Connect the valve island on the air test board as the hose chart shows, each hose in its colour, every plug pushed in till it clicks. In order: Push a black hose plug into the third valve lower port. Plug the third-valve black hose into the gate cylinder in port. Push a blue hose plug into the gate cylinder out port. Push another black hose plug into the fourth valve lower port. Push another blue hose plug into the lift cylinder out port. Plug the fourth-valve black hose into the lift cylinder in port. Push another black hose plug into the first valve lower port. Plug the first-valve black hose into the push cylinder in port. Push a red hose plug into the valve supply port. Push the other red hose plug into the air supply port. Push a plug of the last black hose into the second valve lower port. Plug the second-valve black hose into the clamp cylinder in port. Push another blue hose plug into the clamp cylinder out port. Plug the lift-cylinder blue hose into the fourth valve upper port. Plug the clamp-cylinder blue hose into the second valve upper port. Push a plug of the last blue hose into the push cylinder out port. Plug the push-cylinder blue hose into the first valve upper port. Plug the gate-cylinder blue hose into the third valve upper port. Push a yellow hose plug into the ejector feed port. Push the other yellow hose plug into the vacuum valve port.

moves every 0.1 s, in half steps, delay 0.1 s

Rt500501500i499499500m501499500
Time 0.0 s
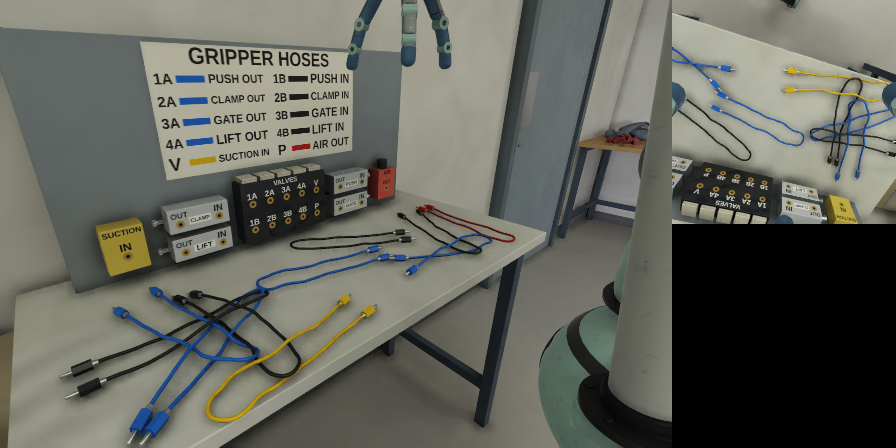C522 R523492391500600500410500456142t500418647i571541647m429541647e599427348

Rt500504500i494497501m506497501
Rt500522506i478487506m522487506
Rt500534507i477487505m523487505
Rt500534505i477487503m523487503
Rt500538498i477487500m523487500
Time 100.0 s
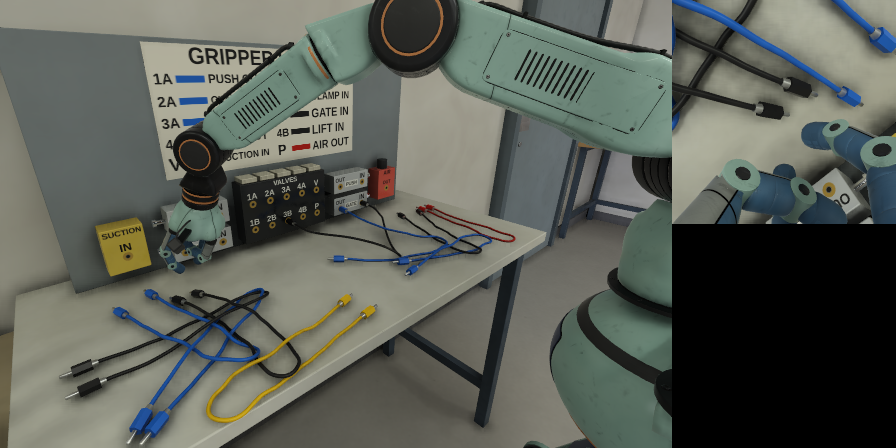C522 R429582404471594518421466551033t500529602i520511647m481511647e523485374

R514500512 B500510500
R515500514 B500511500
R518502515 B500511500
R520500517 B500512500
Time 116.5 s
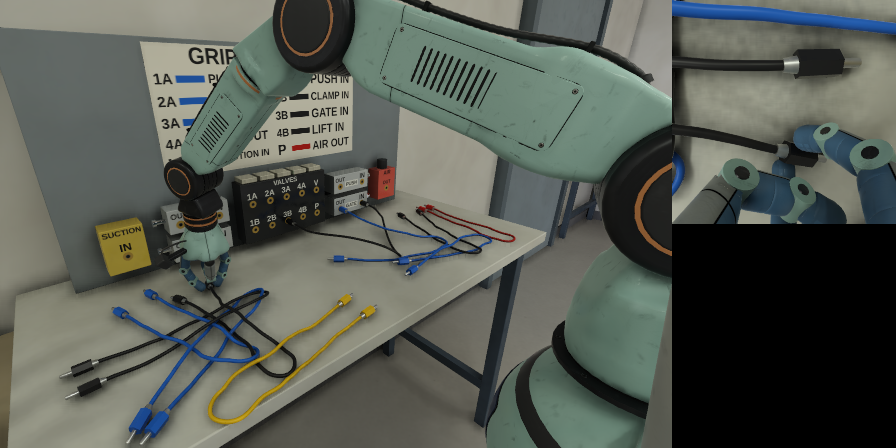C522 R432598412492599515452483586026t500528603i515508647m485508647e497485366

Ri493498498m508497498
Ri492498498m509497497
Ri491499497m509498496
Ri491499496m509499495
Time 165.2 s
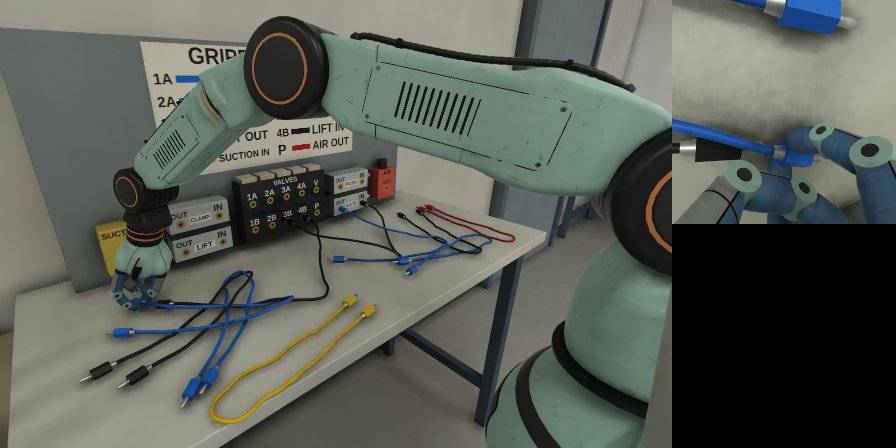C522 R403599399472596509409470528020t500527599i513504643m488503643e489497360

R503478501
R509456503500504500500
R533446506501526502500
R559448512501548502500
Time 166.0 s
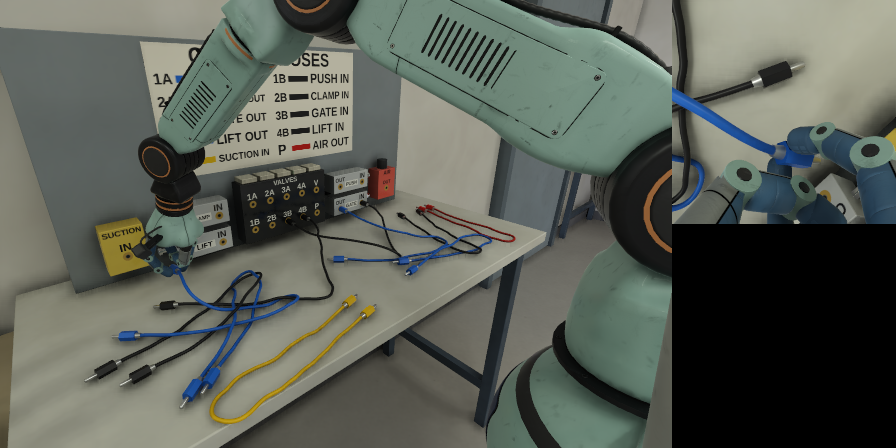C522 R422585407477595523433468567020t500527599i513504643m488503643e498476360

R488522561505516503500
R482542535505504503500
R478536528
R474520530
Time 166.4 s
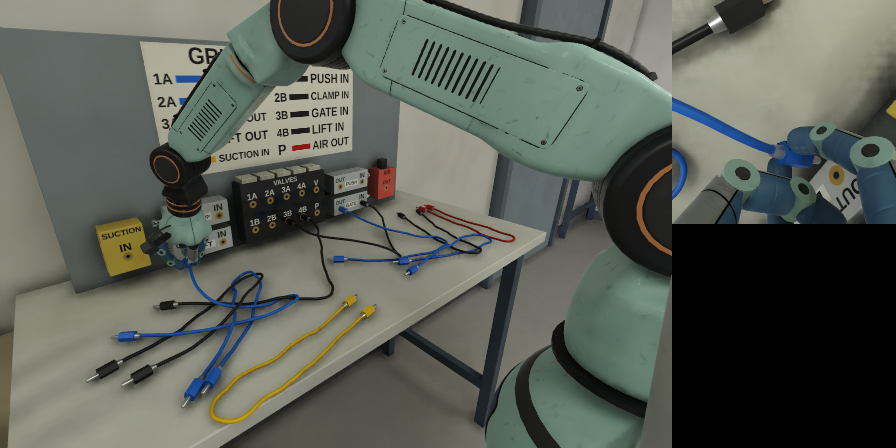C522 R419590419478594528441465573020t500527599i513504643m488503643e497482364

R483508520501500502500
hold
hold
R499500498
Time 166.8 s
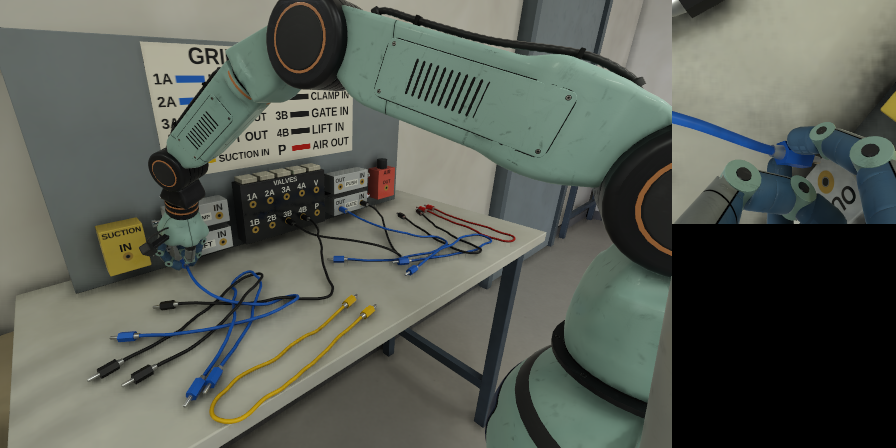C522 R417591422478593528441464573020t500527599i513504643m488503643e495489366

hold
hold
hold
hold
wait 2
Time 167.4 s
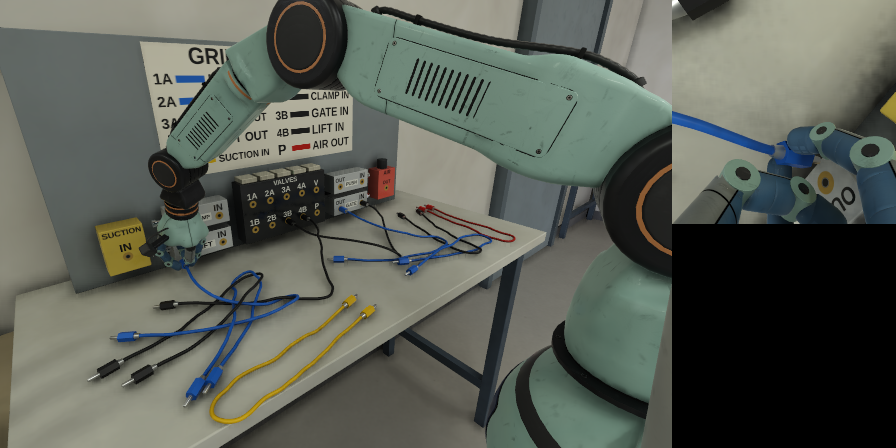C522 R417591422477593528441464572020t500527599i513504643m488503643e495489366

R502492508
R505486515
R506486519
R504492518
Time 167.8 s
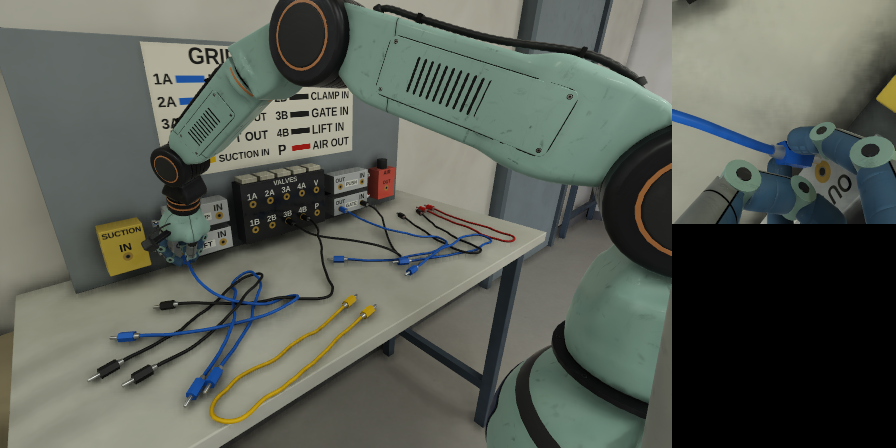C522 R417589424477593528441464572020t500527599i513504643m488503643e496488367

R502498512
hold
hold
hold
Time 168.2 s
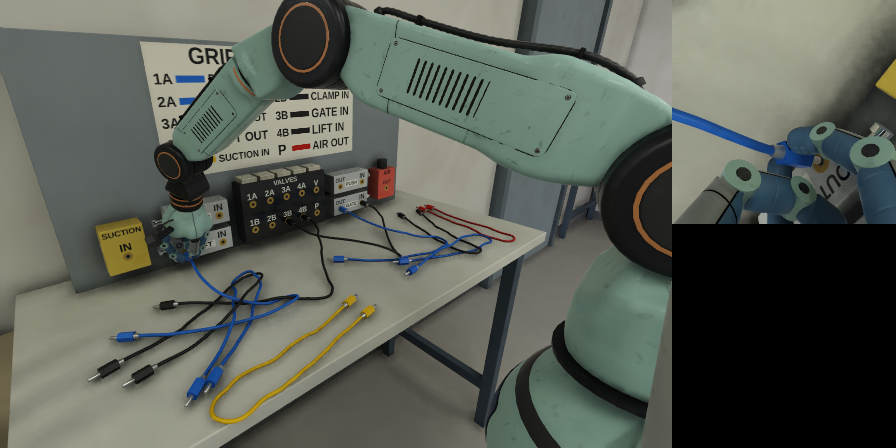C522 R418589426477593528441464572020t500527599i513504643m488503643e496489368

hold
hold
hold
R501500502
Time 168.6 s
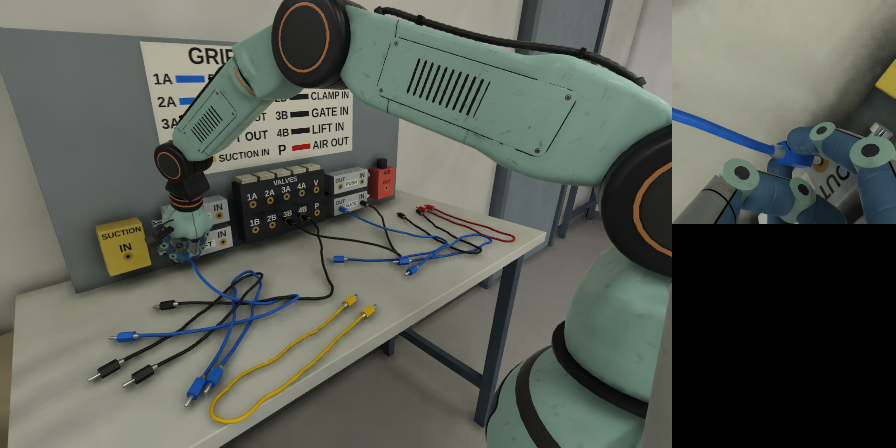C522 R418589426477593528441464572020t500527599i513504643m488503643e496489368

R500502506
R499504509
R498504507
R499502504
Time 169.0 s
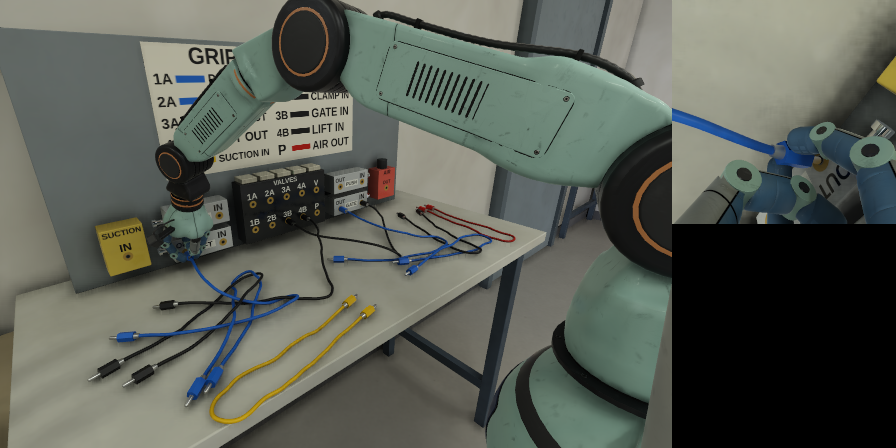C522 R418589428477593528441464572020t500527599i513504643m488503643e496490368

R499502504
R499502504
R499504504
hold
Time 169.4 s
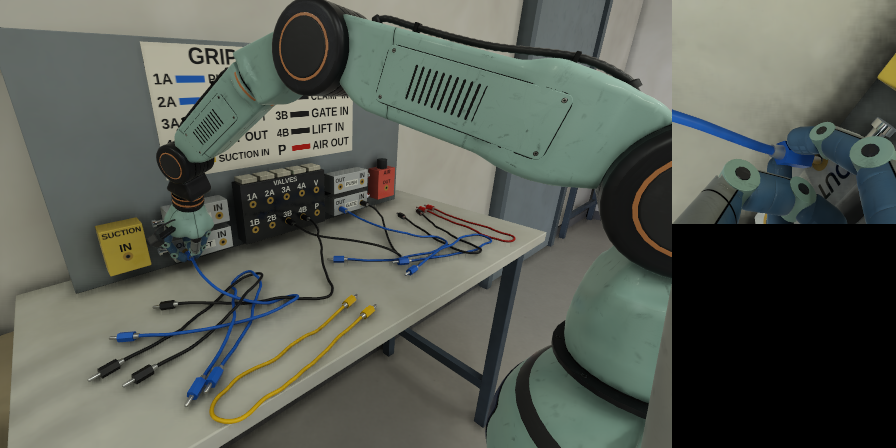C522 R417590429477593528441464572020t500527599i513504643m488503643e496491369

R499502503
R499502504
R499504504
R499502504
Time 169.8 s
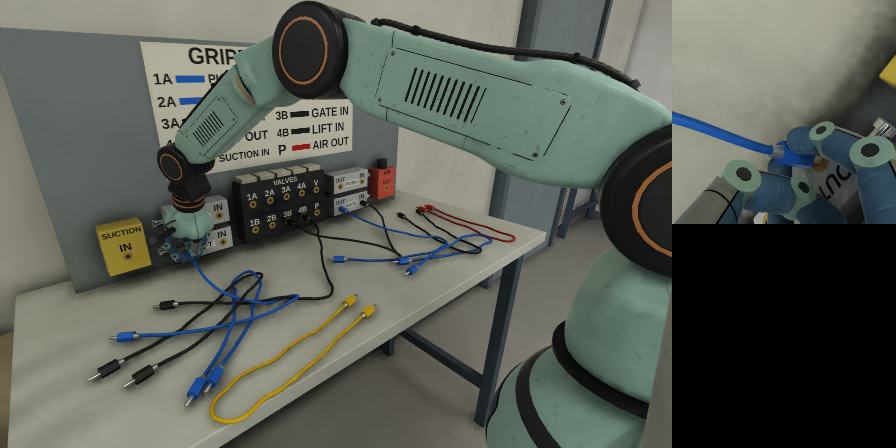C522 R417590429477593528441464572019t500527599i513503643m488503643e496492369

R499502504
R500500500
hold
hold
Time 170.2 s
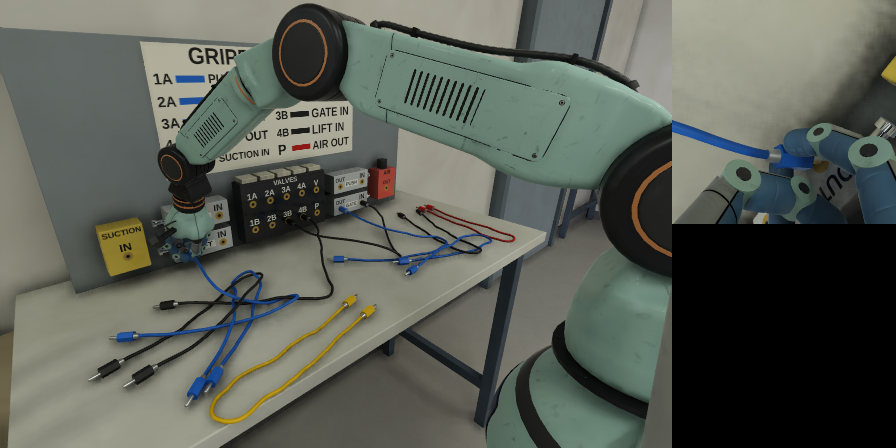C522 R417591429477593528441464572017t500527599i511502642m489504642e496492369

hold
hold
hold
R499500503503500501500
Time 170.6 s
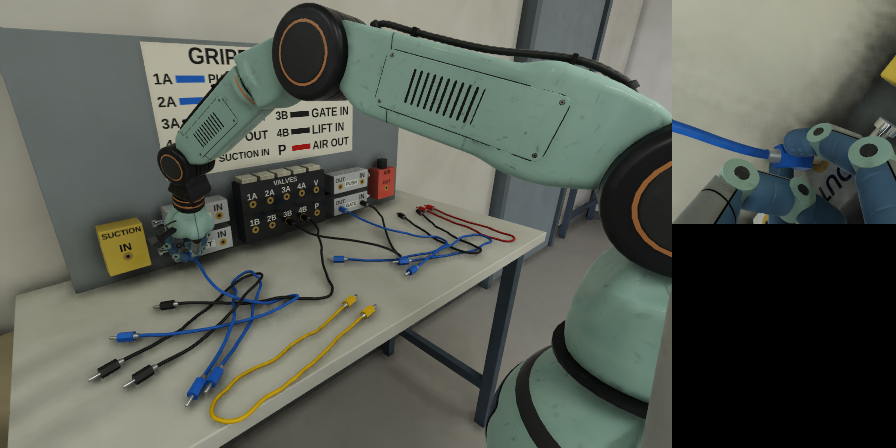C522 R417591429477593528441464572017t500527599i511502642m489504642e496492369

R497500505503500503500
R499500504506500504500
R501502504506500506500
hold
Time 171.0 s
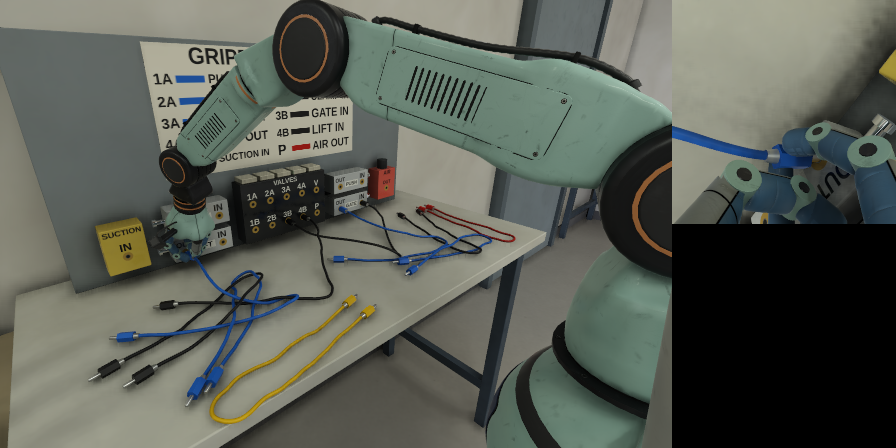C522 R417591430475592531442460571017t500527599i511501641m489504642e496491369

hold
hold
hold
hold
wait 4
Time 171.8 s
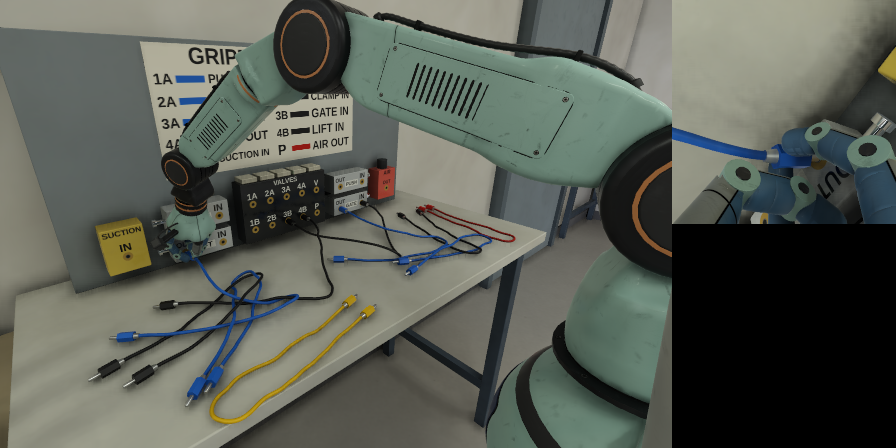C522 R417591430474591532443459571017t500527599i511501641m489504642e496490369

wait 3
R508500485499500498500
R513502468496500495500
R501504460494500494500
R488506464494500496500
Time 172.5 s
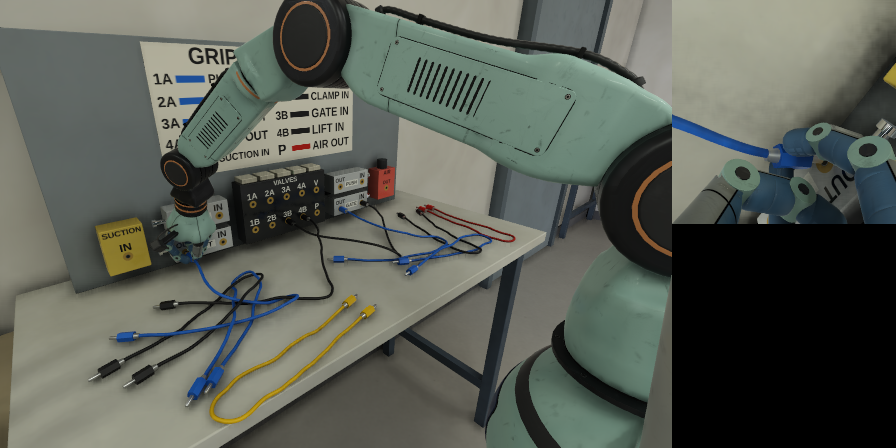C522 R418591427475592531442460571018t500527599i511502642m488504643e496488368

R489504478497500497500
R495502491
hold
hold
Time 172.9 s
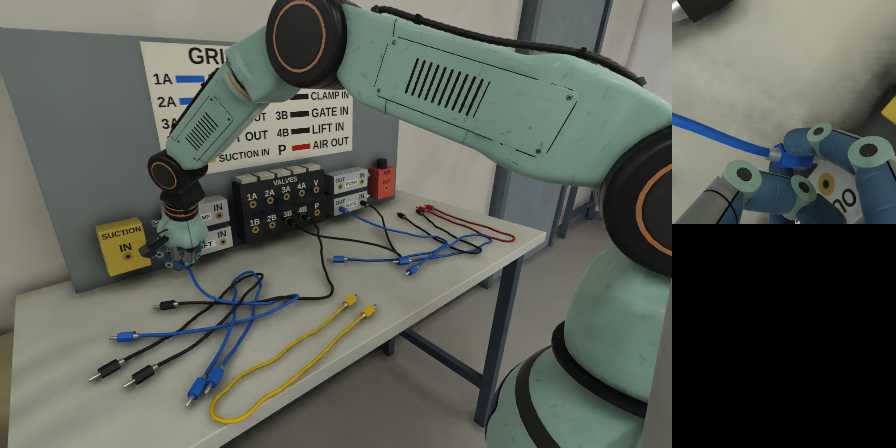C522 R417592422477593528441464572018t500527599i511502642m488504643e495489366

hold
hold
hold
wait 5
R501498502
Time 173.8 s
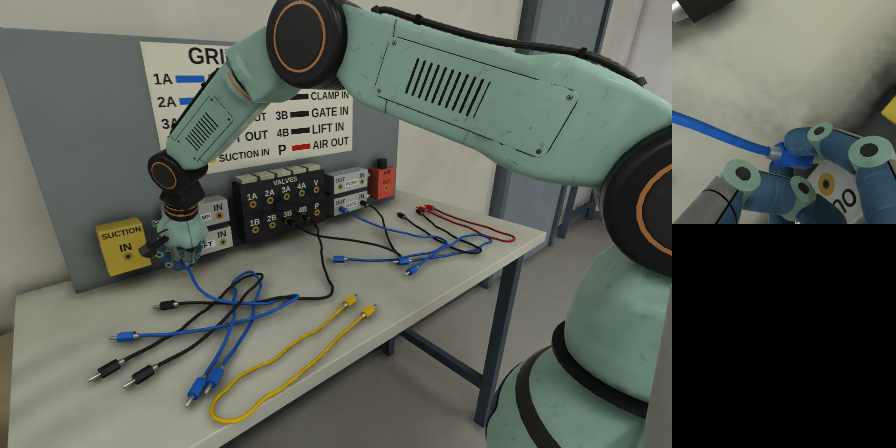C522 R417592422477593528441464572019t500527599i512502642m487505643e495489366

R504494511
R507490523
R509492527
R506496523
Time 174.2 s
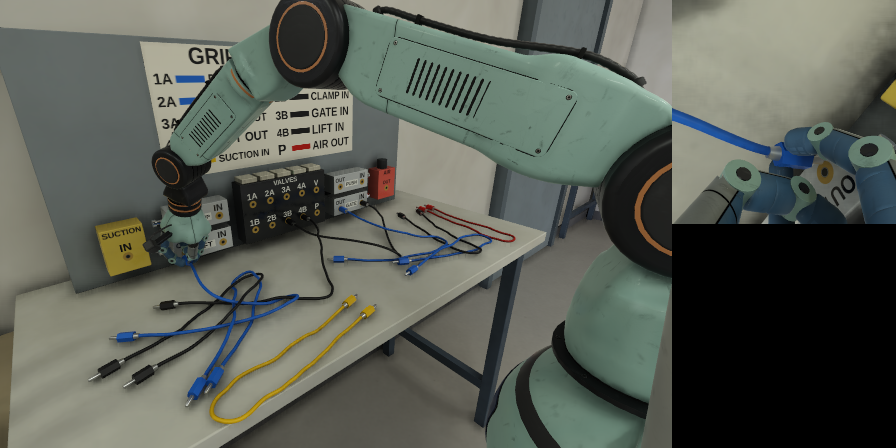C522 R418590425477593528441464572020t500527599i512502642m487505644e496489367

R502500514
hold
hold
hold
